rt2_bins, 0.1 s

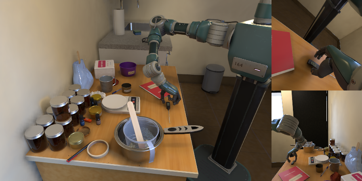R 263 -256 30, 0 0 -100, -71 70 0, 42, tips 15 18 124, 24 75 125, 6 75 125, -10 40 66, -22 39 59. Camera 923 263 584, -54 -67 -51, -78 63 1

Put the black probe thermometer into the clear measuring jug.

0 128 128 124 128 128 128 161 128 132 127 128 127 128 128 127 128 128 128 127 128 128 128
